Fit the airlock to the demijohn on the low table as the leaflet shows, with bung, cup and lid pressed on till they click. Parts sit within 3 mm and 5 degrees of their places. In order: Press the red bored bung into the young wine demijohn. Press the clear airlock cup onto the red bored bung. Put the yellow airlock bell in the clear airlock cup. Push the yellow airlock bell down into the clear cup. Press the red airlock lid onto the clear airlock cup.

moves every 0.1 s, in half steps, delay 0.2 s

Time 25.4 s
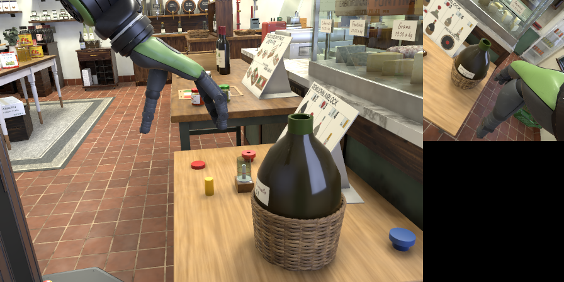C520 R490539375500600500598500518096t515488623i521606624m504606625r487607622e428432350

hold
R487508495500506498500
R469520487502514496500
R448530485503522494500
R434538485503528492500
R429538495501530490500
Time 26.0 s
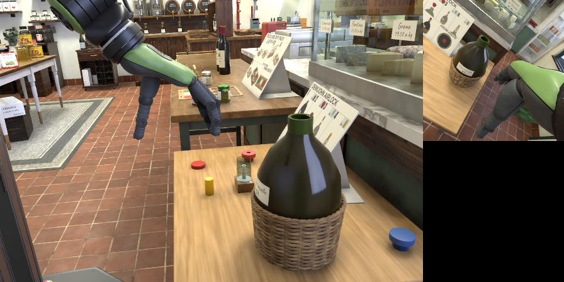C520 R485543373503600501600497509096t515488623i521606624m504606625r487607622e420438346

R430532507499532490500
R440526518499532492500
R448518527499532494500
R459510536500532496500
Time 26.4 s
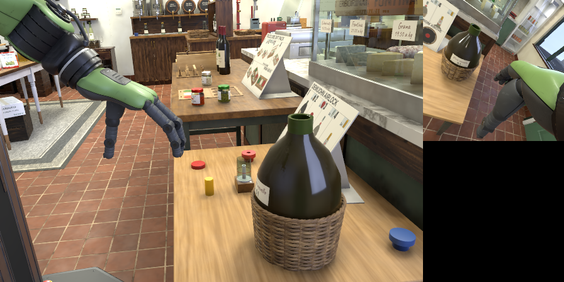C520 R471550374510600500599490486096t515488623i521606624m504606625r487607622e397458341

R468504541500530498500
R483498546500530498500
R495490547502530500500
R511484547502530502500
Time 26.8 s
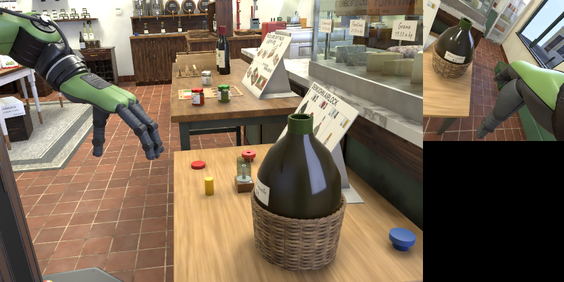C520 R464551382512599497593488465096t515488623i521606624m504606625r487607622e379482349

R526480542503528506500
R548478535503528508500
R565474524505530508500
R579472506505532508500
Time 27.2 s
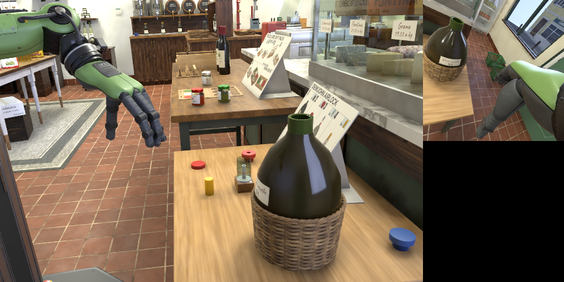C520 R469547391508600497583492446096t515488623i521606624m504606625r487607622e381506367

R589472487505534508500
R589472469503534508500
R580474456501532506500
R563478451500528502500
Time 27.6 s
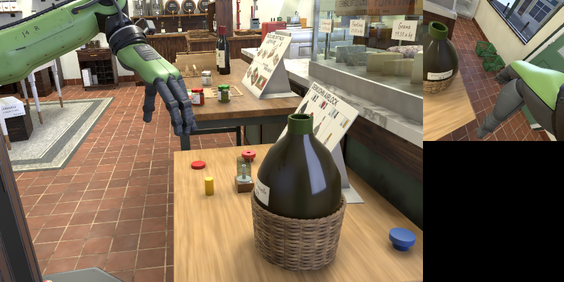C520 R486542389502600500568499427096t515488623i521606624m504606625r487607622e402515380

R544482455500522500500
R525488469500514500500
R509494485
hold
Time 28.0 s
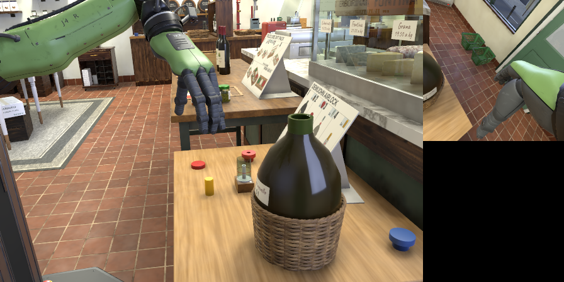C520 R497538381500600500556500417096t515488623i521606624m504606625r487607622e414512382

hold
R500498498500500500500
B498500504
B493500514
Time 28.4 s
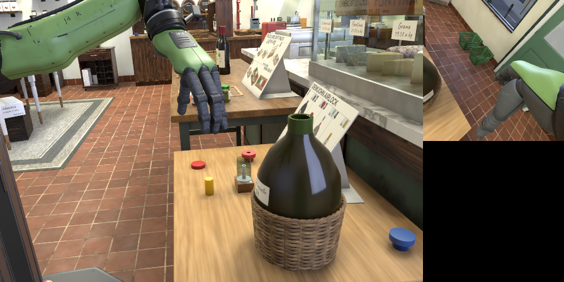C520 R497538380500600500555500417096t515488623i521606624m504606625r487607622e414512381

B486500528
R496498502 B479499542
R496498502 B473499554
R498498502 B468498564
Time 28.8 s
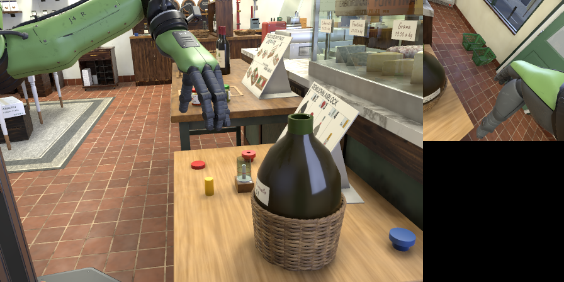C520 R498538389500600500561500421096t515488623i521606624m504606625r487607622e415512384

B464498571
R500498502 B462497577
B461497578
B461497577
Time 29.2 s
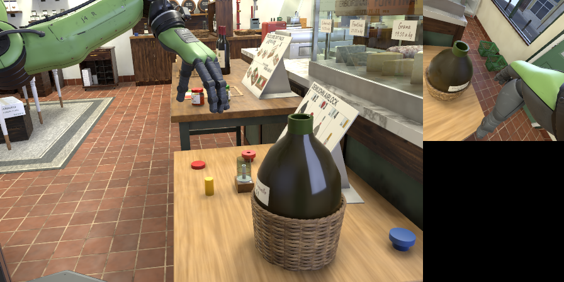C520 R496538414500600500576500435096t515488623i521606624m504606625r487607622e416512393

B462497572
B465498568
B470498559
R502502500 B475499549
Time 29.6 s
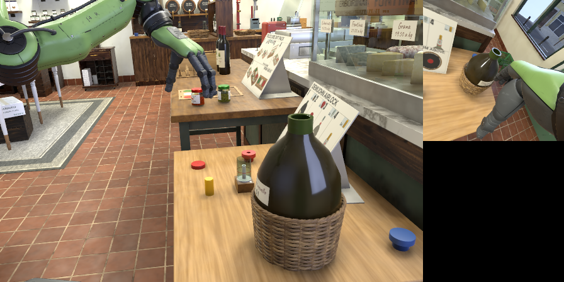C520 R488538439500600500588500452096t515488623i521606624m504606625r487607622e415512401

B481499537
R502502500 B489499522
B497500511
R502502500 B506500508
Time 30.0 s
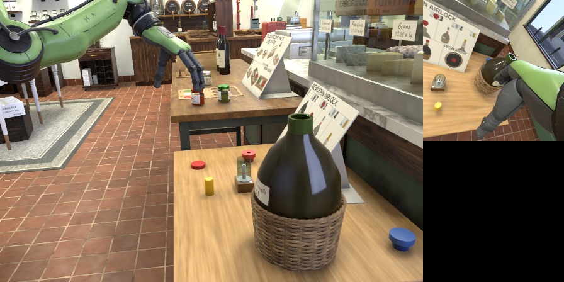C520 R481538452500600500593500463096t515488623i521606624m504606625r487607622e413512406

B517500517
B529500530
R503502508 B541501543
B550502554
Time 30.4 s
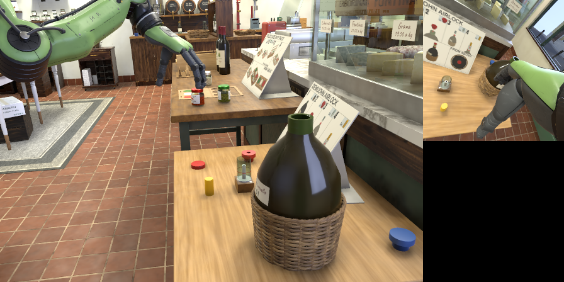C520 R486538466500600500595500468096t515488623i521606624m504606625r487607622e419512414

R503502508 B558503562
B564504567
B567504570
B569505572
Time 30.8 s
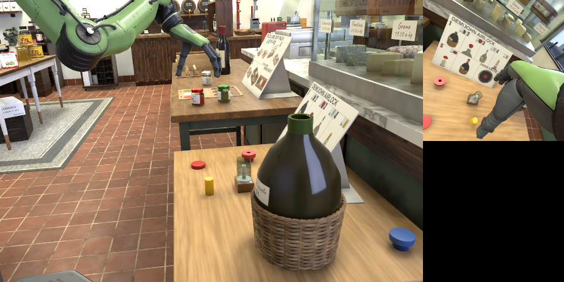C520 R495538507500600500599500483096t515488623i521606624m504606625r487607622e437512448

B569505571
B567505568
B561504562
B555503555
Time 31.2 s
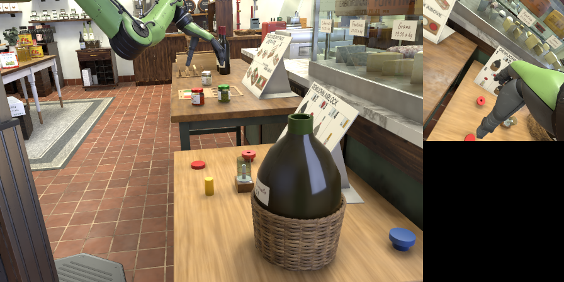C520 R496538563500600500600500503096t515488623i521606624m504606625r487607622e452512493

B546503546
B536502536
B525501525
B513501511
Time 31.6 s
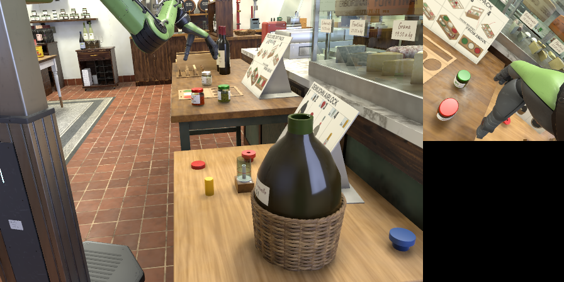C520 R490538602500600500598500518096t515488623i521606624m504606625r487607622e457512526

R499498492 B504501501
B500501489
B499501478
R500500500 B499501467
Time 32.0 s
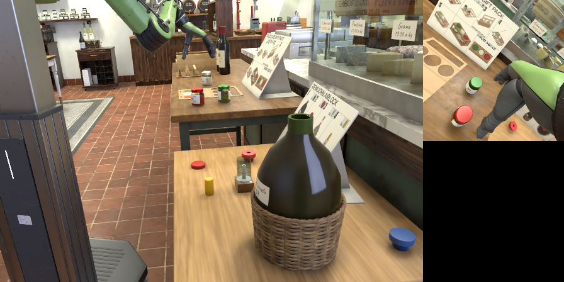C520 R490538606500600500598500519096t515488623i521606624m504606625r487607622e457512530

B500501457
R502500498 B500501447
B500501439
B500501432
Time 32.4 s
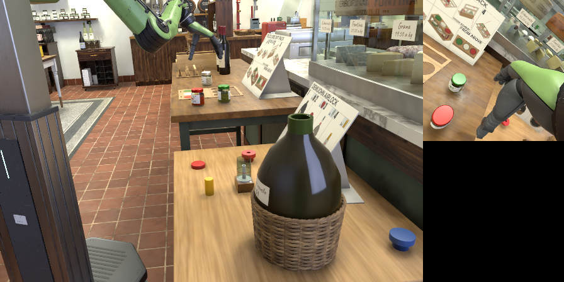C520 R500538590500600500600500507096t515488623i521606624m504606625r487607622e459511518

R500498498500500500500 B500501426
R500500500 B500501420
B501501418
B501501417
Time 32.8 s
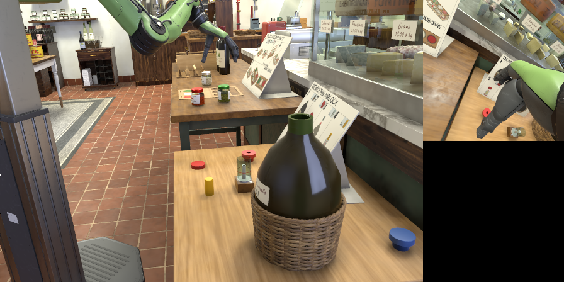C520 R513538558500600500599500486096t515488623i521606624m504606625r487607622e458511497

B500501417
B500501418
B501501422
B501501427
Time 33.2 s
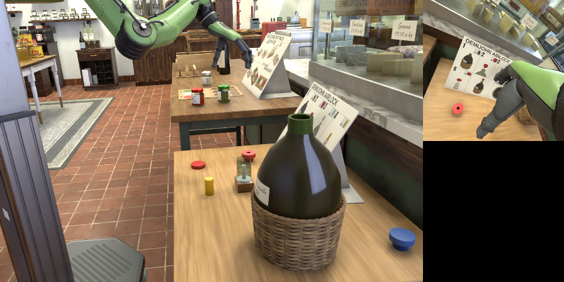C520 R520538521500600500593500462096t515488623i521606624m504606625r487607622e451511475

B501501434
B501501442
B501501450
B500501459
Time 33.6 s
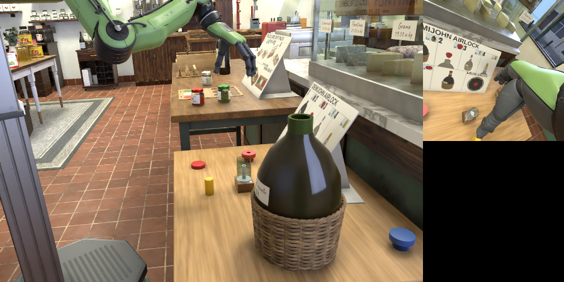C520 R518538490500600500584500445096t515488623i521606624m504606625r487607622e442511458

R500498502 B500501470
B500501481
hold
R500500504500500500500
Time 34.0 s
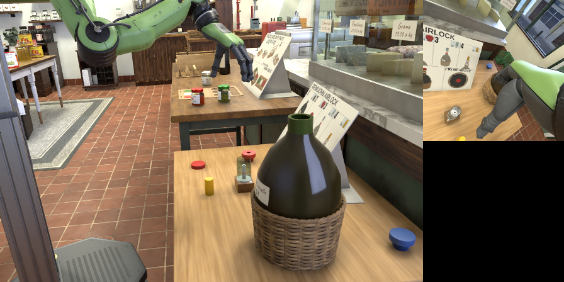C520 R515538475500600500578500438096t515488623i521606624m504606625r487607622e437511451

hold
hold
hold
hold
